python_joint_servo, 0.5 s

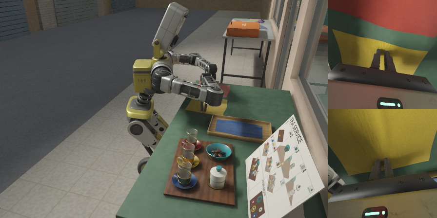R joints 83 29 -92 123 82 -89 23, 313 -59 13, 0 0 -100, 95 -30 0, 12. L joints 74 40 -81 117 -101 95 149, 371 122 13, 0 0 -100, 95 -30 0, 12. Torso joints 291. Base. Camera 101 -1522 755, -2 89 -45, 100 3 0
right.servo_j([1.445, 0.501, -1.608, 2.151, 1.427, -1.549, 0.393])
right.gripper.move(0.012)
left.servo_j([1.293, 0.690, -1.408, 2.044, -1.766, 1.653, 2.596])
left.gripper.move(0.012)
torso.move(0.291)
base.move(0.000, 0.000, 0.000)

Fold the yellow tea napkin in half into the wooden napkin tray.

right.servo_j([1.436, 0.503, -1.614, 2.147, 1.422, -1.543, 0.387])
right.gripper.move(0.008)
left.servo_j([1.289, 0.686, -1.414, 2.039, -1.768, 1.653, 2.595])
left.gripper.move(0.009)
